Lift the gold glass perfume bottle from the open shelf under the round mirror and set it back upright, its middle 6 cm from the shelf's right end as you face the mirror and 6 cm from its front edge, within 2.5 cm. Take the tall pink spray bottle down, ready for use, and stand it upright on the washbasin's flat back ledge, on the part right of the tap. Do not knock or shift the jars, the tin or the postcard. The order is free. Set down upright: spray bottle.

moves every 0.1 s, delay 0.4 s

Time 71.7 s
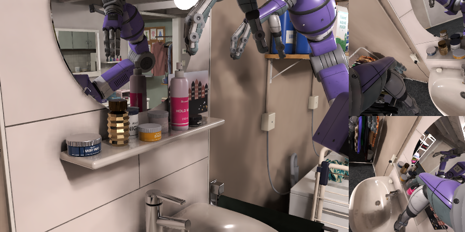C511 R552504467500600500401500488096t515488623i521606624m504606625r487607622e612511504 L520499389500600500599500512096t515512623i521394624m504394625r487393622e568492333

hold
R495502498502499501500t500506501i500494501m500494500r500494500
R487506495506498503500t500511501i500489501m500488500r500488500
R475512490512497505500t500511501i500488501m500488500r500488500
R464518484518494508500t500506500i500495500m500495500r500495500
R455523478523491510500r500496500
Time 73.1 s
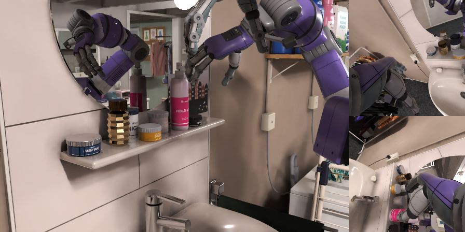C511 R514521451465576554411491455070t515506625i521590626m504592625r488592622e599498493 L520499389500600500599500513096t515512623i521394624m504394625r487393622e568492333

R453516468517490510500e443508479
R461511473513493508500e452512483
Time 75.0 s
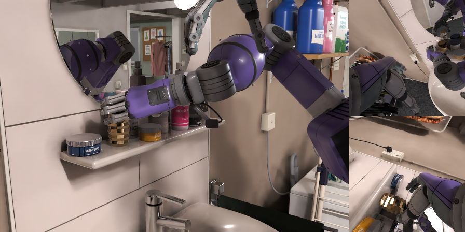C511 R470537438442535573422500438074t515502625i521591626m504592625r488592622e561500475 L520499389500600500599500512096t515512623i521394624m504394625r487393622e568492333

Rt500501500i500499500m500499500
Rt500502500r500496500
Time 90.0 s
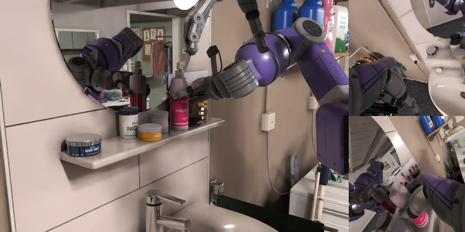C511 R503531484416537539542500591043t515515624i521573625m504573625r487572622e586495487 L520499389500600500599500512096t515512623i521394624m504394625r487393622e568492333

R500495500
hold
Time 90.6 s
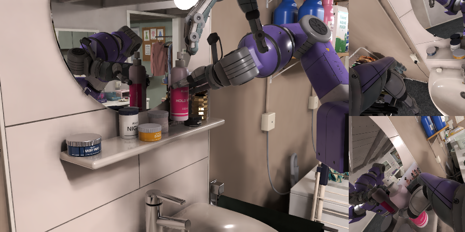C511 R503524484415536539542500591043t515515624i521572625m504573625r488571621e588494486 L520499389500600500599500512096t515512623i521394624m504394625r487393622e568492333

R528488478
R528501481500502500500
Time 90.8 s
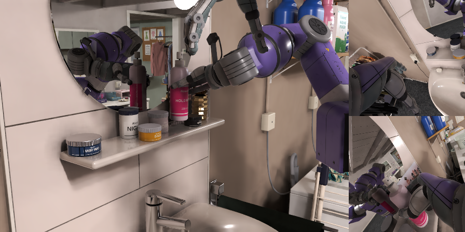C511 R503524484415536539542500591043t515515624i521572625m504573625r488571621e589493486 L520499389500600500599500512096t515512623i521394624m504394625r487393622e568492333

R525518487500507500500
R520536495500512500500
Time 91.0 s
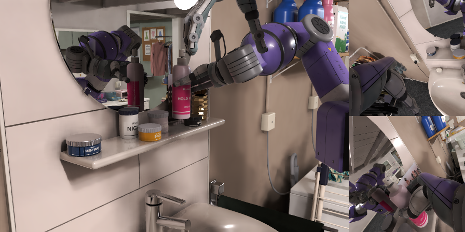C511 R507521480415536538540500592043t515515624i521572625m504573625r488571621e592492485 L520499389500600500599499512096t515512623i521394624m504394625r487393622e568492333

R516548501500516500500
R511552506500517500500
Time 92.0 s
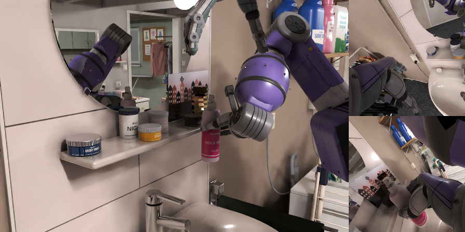C511 R525555479435536567572500570043t515515624i521572625m504573625r488571621e568494474 L520499389500600500599500512096t515512623i521394624m504394625r487393622e568492333

R509545525
R498540526499497500500
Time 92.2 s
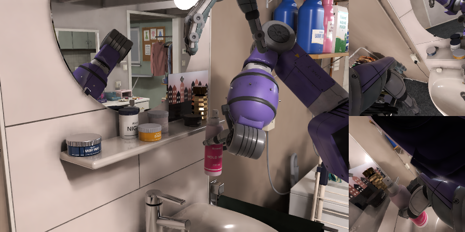C511 R529569483443535574579500561043t515515624i521572625m504573625r488571621e556503473 L520499389500600500599500512096t515512623i521394624m504394625r487393622e568492333

R485532525499492500500
R471523524500487500500e502520519
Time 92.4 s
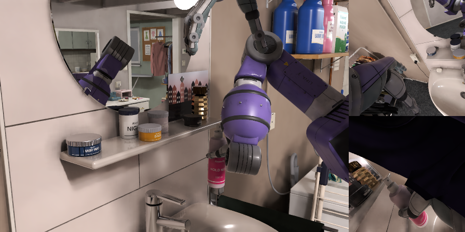C511 R532579488447536577582500557043t515515624i521572625m504573625r488571621e552509475 L520499389500600500599500512096t515512623i521394624m504394625r487393622e568492333

R463516522500484500500e505514517
R465516518499485500500e502512510
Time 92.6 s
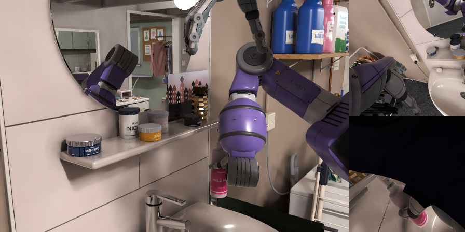C511 R533587492448536577583500556043t515515624i521572625m504573625r488571621e550513477 L520499389500600500599500512096t515512623i521394624m504394625r487393622e568492333

R472518512500487500500e499514508
R482518506500491500500e500518511
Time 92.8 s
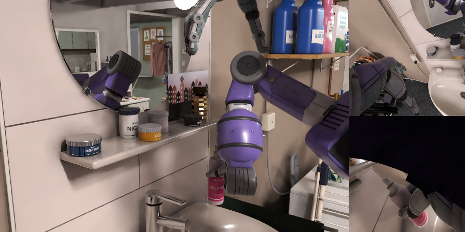C511 R529595499442536573579500562043t515515624i521572625m504573625r488571621e549519481 L520499389500600500599500512096t515512623i521394624m504394625r487393622e568492333

R490517504e498518507
R495513502500498500500
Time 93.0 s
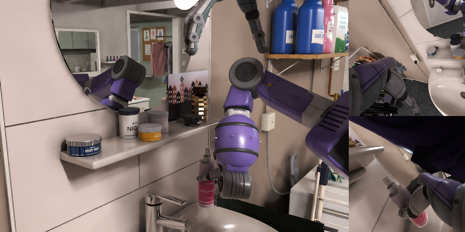C511 R520599503434536566571500570043t515515624i521572625m504573625r488571621e549522483 L520499389500600500599500512096t515512623i521394624m504394625r487393622e568492333

R498510500
R499505499
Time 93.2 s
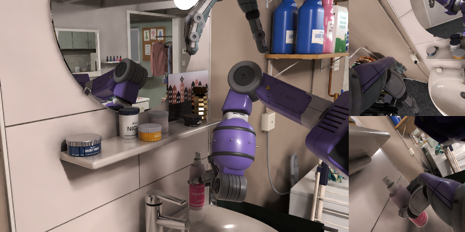C511 R515603505429536561565500576043t515515624i521572625m504573625r488571621e549526485 L520499389500600500599500512096t515512623i521394624m504394625r487393622e568492333

hold
hold
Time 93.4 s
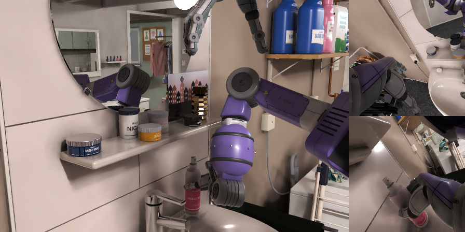C511 R513607506428536559564500577043t515515624i521572625m504573625r488571621e548529486 L520499389500600500599500512096t515512623i521394624m504394625r487393622e568492333

R500501500t501518497i500491498m500494499r500498500
Rt500506500i500497500m500498500r500499500
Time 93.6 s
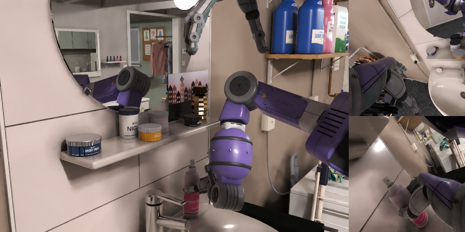C511 R513609506428536559563500577043t515515624i521572625m504573625r488571621e547530485 L520499389500600500599500512096t515512623i521394624m504394625r487393622e568492333

Rt500499500i500501500m500501500r500501500
Rt500499500i500501500m500501500r500501500
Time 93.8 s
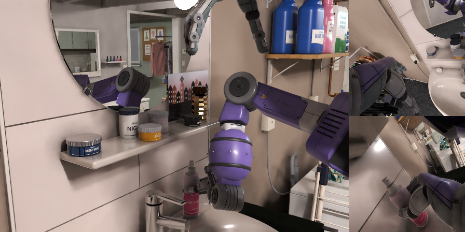C511 R513609506428536559563500578043t515514624i521572625m504573625r488571621e547530485 L520499389500600500599500512096t515512623i521394624m504394625r487393622e568492333

Rt500499500i500502500m500502500r500502500
Rt500498500i500502500m500503500r500503500
Rt499495500i500507500m500507500r500507500
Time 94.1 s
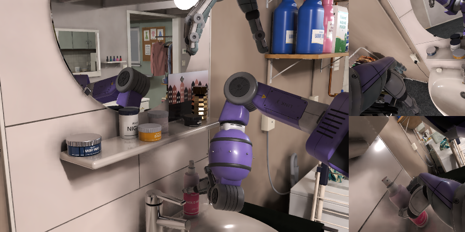C511 R513609506428536559563500578044t516513624i522573626m504573625r488572622e547530485 L520499389500600500599500512096t515512623i521394624m504394625r487393622e568492333

Rt499491500i499512500m500512500r500514500
Rt500494500
Rt500498500
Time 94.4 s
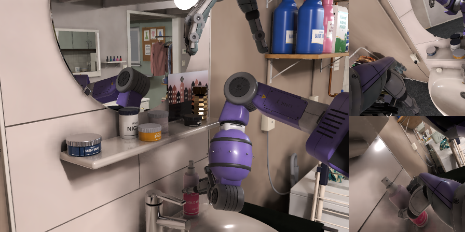C511 R513609506428536559563500578048t516512625i522575626m504575625r488573622e547530485 L520499389500600500599500512096t515512623i521394624m504394625r487393622e568492333

R501499499t500500499i500503500m500503500r500504500
R507496494t500498500i500505500m500505500r500505500
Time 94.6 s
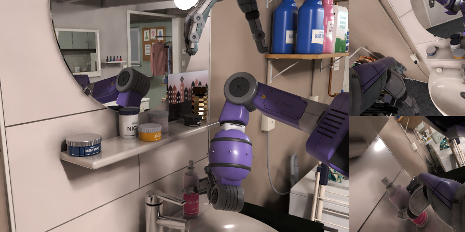C511 R513609506428536559563500578055t515509625i522579626m504579625r488578622e547530485 L520499389500600500599500513096t515512623i521394624m504394625r487393622e568492333

R515493487t500497500
R525489477500502500500
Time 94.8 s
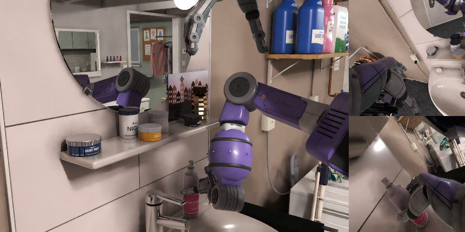C511 R513609506428536559563500578066t515505625i521585626m504585625r488585622e547530485 L520499389500600500599500513096t515512623i521394624m504394625r487393622e568492333

R532486469500505500500
R534487464500508500500
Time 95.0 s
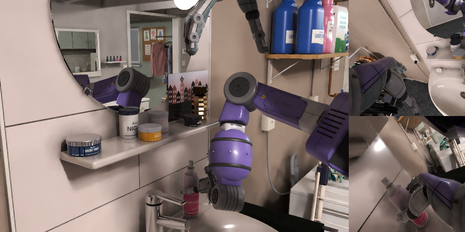C511 R514608506428536559563500578067t515505624i521588626m504588625r488589622e547530485 L520499389500600500599500512096t515512623i521394624m504394625r487393622e568492333

R533490464500510500500
R526493470500509500500
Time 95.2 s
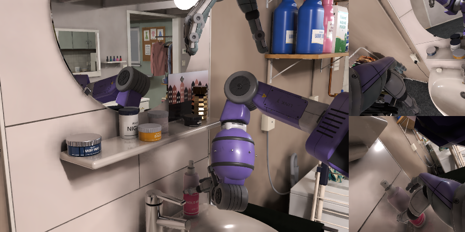C511 R516607503428536559563500578072t515503624i521591626m504591625r488591622e547529485 L520499389500600500599500512096t515512623i521394624m504394625r487393622e568492333

R518496478500507500500
R510499488500505500500
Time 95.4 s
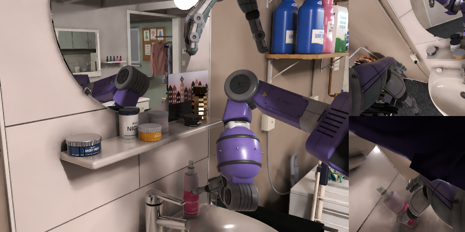C511 R523604497430536561566500576074t515502624i521591626m504591625r488592622e547529484 L520499389500600500599500512096t515512623i521394624m504394625r487393622e568492333

hold
hold
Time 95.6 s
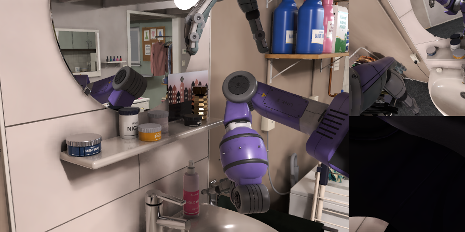C511 R532602488435536567572500570074t515502624i521591626m504592625r488592622e543531480 L520499389500600500599500512096t515512623i521394624m504394625r487393622e568492333

hold
hold
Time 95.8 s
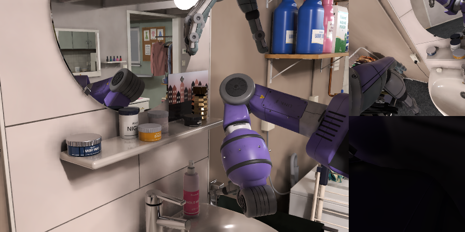C511 R535601484438536570575500566074t515502624i521591626m504592625r488592622e542532479 L520499389500600500599500512096t515512623i521394624m504394625r487393622e568492333

hold
hold
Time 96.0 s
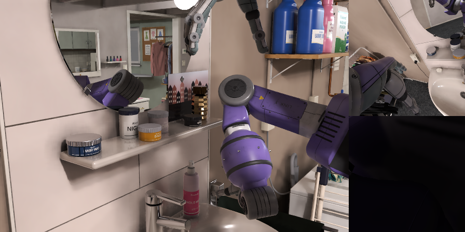C511 R536601484439536570576500566074t515502624i521591626m504592625r488592622e541532479 L520499389500600500599500512096t515512623i521394624m504394625r487393622e568492333

hold
hold
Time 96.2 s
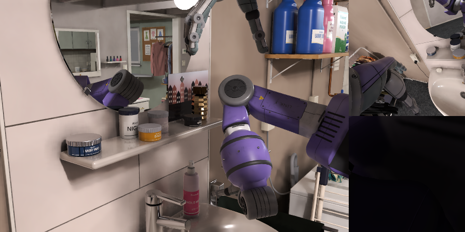C511 R536601484439536570576500565074t515502624i521591626m504592625r488592622e541532479 L520499389500600500599500512096t515512623i521394624m504394625r487393622e568492333

hold
hold
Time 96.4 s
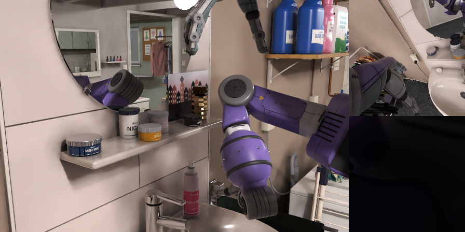C511 R536601484439536570576500565074t515502624i521591626m504592625r488592622e541532479 L520499389500600500599500512096t515512623i521394624m504394625r487393622e568492333

hold
hold
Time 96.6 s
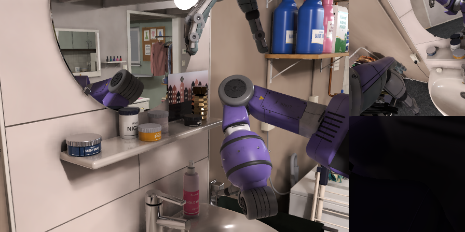C511 R536601484439536570576500565074t515502624i521591626m504592625r488592622e541532479 L520499389500600500599500512096t515512623i521394624m504394625r487393622e568492333

hold
hold
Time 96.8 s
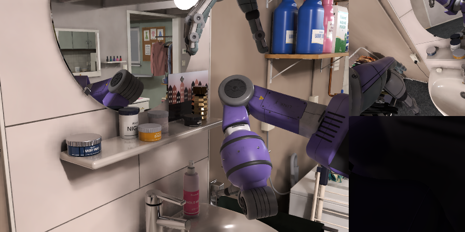C511 R536601484439536570576500565074t515502624i521591626m504592625r488592622e541532479 L520499389500600500599500513096t515512623i521394624m504394625r487393622e568492333

done
